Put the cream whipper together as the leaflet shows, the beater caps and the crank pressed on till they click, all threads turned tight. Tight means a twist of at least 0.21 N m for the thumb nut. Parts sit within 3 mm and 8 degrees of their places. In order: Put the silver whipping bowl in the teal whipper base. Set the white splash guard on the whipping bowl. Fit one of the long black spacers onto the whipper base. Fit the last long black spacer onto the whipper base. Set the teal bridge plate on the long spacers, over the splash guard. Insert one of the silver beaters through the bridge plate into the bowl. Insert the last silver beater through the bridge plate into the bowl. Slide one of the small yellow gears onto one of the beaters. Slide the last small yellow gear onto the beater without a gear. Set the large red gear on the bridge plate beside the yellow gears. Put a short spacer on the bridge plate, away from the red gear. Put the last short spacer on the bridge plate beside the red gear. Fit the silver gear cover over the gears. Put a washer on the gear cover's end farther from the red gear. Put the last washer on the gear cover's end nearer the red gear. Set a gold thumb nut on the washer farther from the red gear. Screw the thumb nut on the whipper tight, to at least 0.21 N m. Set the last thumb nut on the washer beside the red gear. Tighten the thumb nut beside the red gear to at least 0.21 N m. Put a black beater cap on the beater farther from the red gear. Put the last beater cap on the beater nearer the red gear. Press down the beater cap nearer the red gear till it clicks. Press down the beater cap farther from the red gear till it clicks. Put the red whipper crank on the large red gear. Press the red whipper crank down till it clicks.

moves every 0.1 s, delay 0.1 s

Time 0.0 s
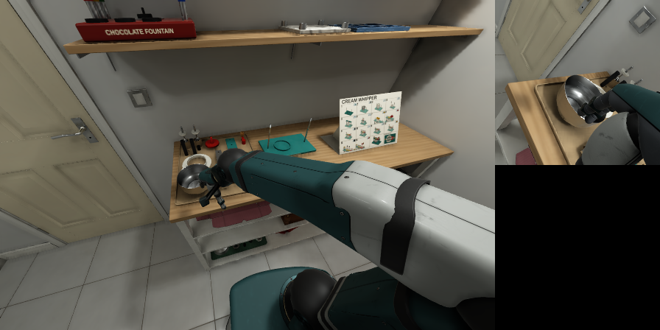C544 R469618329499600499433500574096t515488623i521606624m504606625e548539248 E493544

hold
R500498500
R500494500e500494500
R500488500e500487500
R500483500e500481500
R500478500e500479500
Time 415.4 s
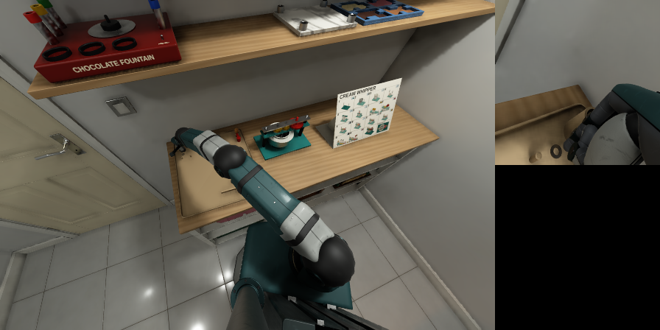C559 R405690385499600502429498570000t521544580i518548625m506544575e486603309 E510558

hold
R500503499
Rm500499500
hold
R500504499m501499499
hold
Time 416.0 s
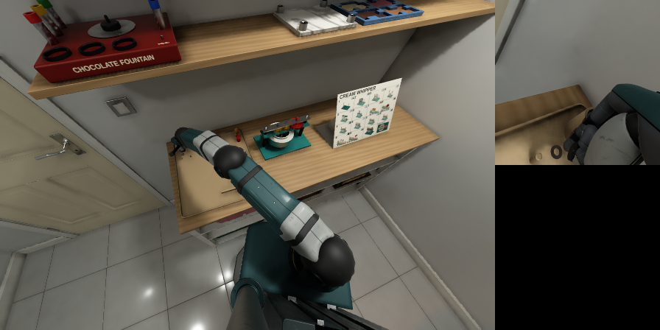C559 R405690385499600501429498571000t521544580i518548625m506544575e486603310 E510558

R501505497499500499500
R503505496m500499500
R504504495
R504505494
R504505494
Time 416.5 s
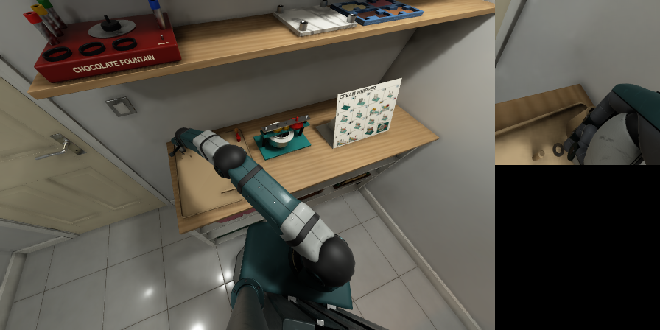C559 R406691385499600501429499570000t521544580i518548625m507544574e486602310 E510558

R504505493
R504505494m499499500
R504505494
R505505493
R504505493498500499500m500499499
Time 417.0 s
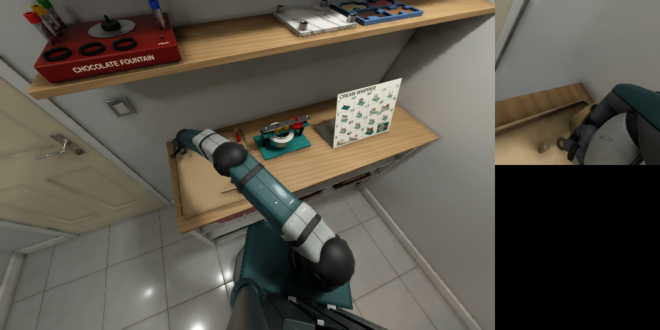C559 R407691382499600501429498570000t521544580i518548625m506543575e486598309 E510558

R504505493
R504505494m500500499
R503502495
R503500495m500501500
R504501495
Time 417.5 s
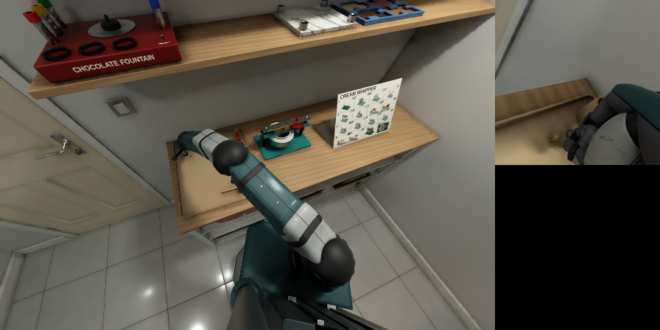C559 R409692379500600500429500570000t521544580i518548625m506543574e487595308 E510558

R504503496
R503504496
R503504496
R503504496
R504505495499500499500
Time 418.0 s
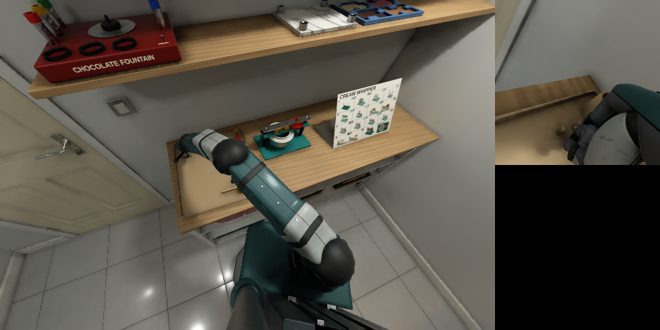C559 R411693377500600500429500570000t521544580i517549625m506543574e487593308 E510558

R504506495
Ri500497499
hold
Ri500495498
Ri501494498
R500497500i501495498
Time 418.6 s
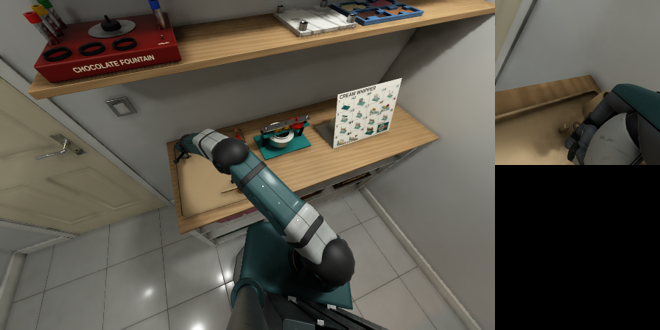C559 R411693377500600500429500571000t521544580i516552626m506543574e487592308 E510558

R501492499i501492498
R501483499500499499500i500496499
R502477499i500501500
R501479499i500502501
R500488500500500500500
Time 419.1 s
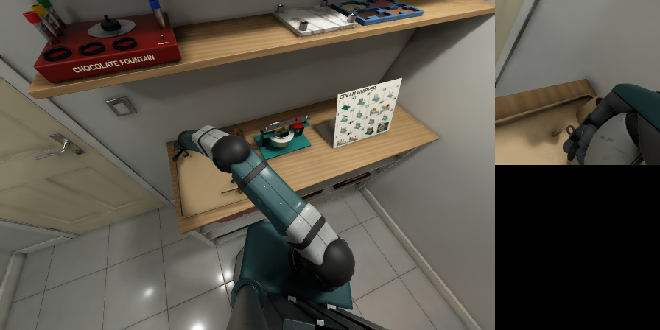C559 R412687376501600499428501570000t521544580i518546624m506543574e488588306 E510558

hold
hold
hold
R494505507
R488511515
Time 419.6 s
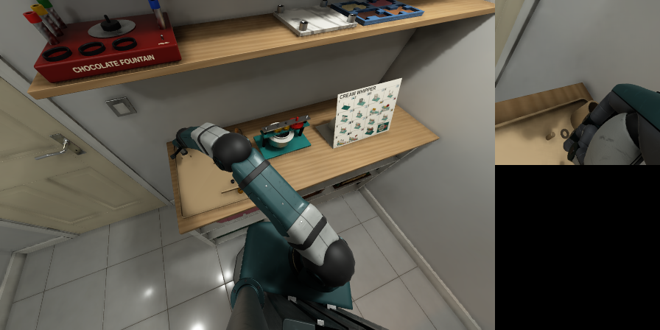C559 R411684376501600499428501570000t521544580i518548625m506543574e489586306 E510558

R486515518
R487514516
R492513510
R497512505
R500509501
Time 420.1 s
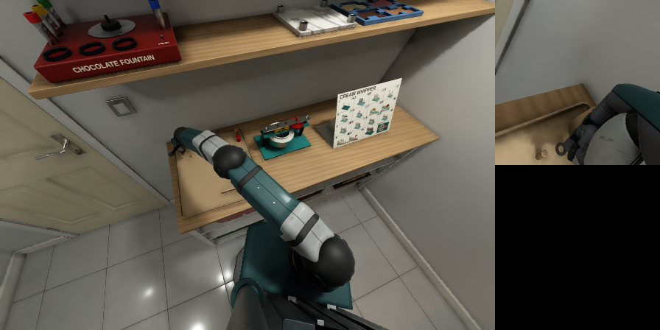C559 R405691384501600500429501570000t521544580i518548625m506543573e486602310 E510558

hold
Rm500501503
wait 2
R501510499
R500512499m501502504
R501513499498501499500
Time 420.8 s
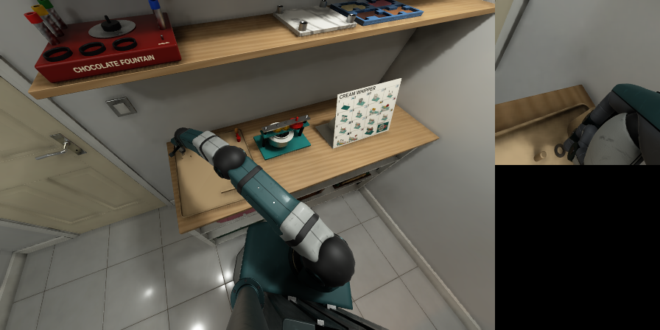C559 R405691385500600501428499570000t521544580i518548625m506543572e485603310 E510558

R499502501500500500500
Rm500502505
R499502500
hold
hold
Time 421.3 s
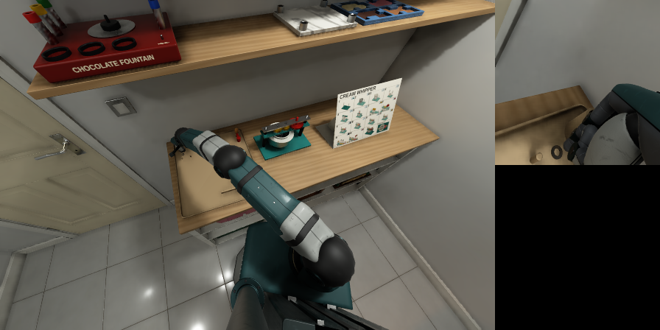C559 R405690385499600502428498570000t521544580i518548625m507544576e486603310 E510558

Rm499501500
hold
R500504499m499500500
hold
R500505498m500499500
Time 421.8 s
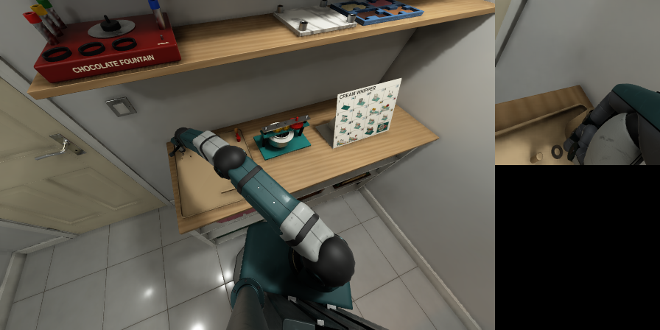C559 R405691385499600502428498570000t521544580i518548625m506545575e486603310 E510558

hold
R502505497499500499500
R503506495
R504506494m500499500
R505506493
R505506494
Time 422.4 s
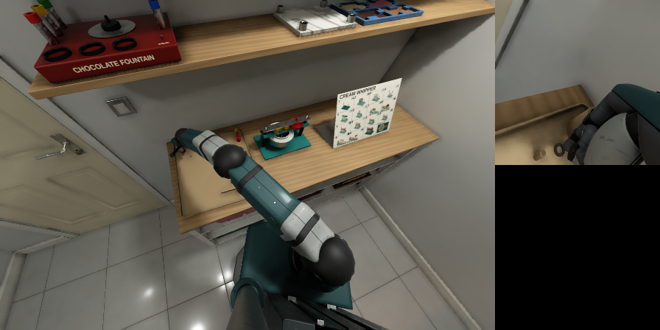C559 R405691384499600502428498570000t521544580i518548625m506544575e486602310 E510558

R504506494
R504506493
R505506493498501499500
R505506493m500499499
R505506494
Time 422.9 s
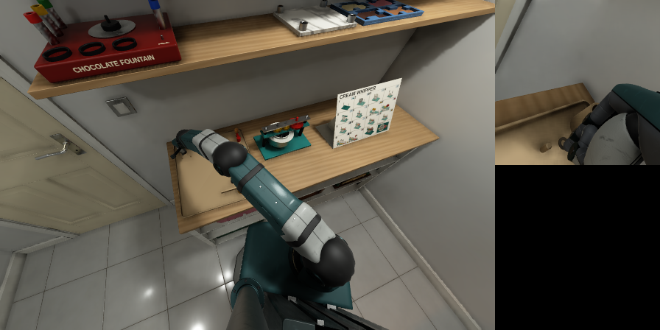C559 R407691382499600502429498570000t521544580i518548625m506544576e486598309 E510558

R505507494m500498498
R503505494
R502500495499500499500m500500499
R504500495m500501500
R504503496m500501501
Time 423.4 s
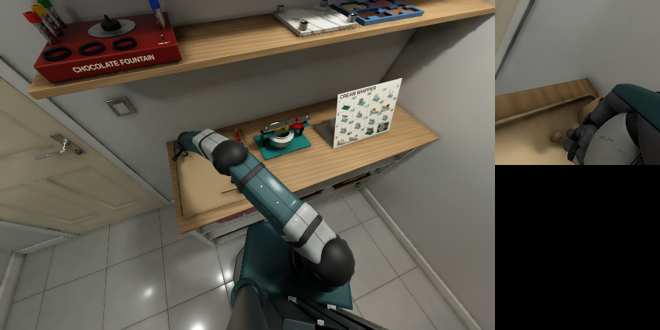C559 R409692379500600500429500570000t521544580i518548625m506542573e487595308 E510558

R503505496
R503505495
R504505495
R504507495
R504507495499500499500i500497499
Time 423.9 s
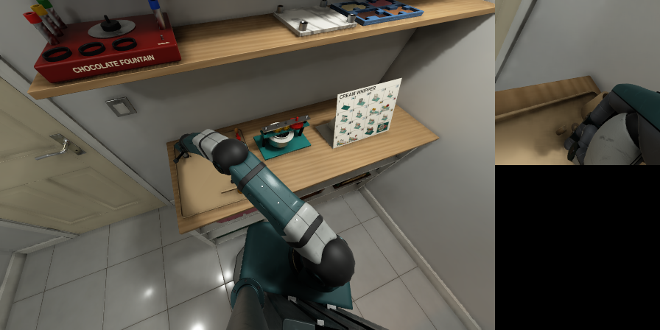C559 R411693378500600500429500570000t521544580i517551625m506543574e487593308 E510558

R504507495
Ri500494498
hold
Ri501493498
R500500500500500500500i501492498
R501495499499500499500i501492497
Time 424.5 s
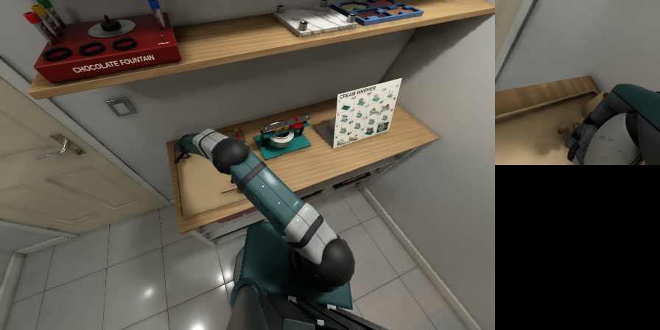C559 R411693377500600500429499570000t521544580i516553626m506543574e487592308 E510558

R502489498i501494498
R502481498499500499500i500501500
R501476499499500499500
R500483500i500502501
Ri500502501
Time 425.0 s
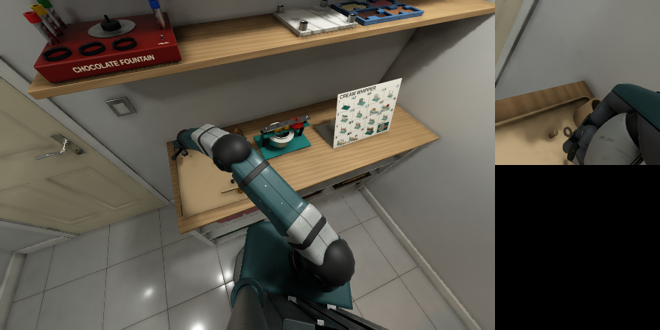C559 R412685376501600499429501570000t521544580i518545624m506543574e488587306 E510558

hold
Ri499502501
R499500501
R495506506
R490513512
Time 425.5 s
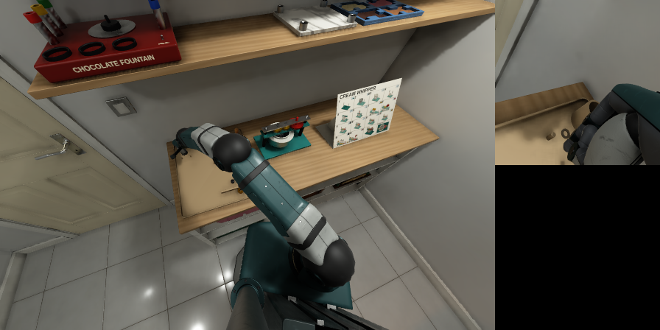C559 R411685377501600499429502570000t521544580i517547624m506543574e488587306 E510558

R488517516
R489517516
R493516510
R497516504
R499517501
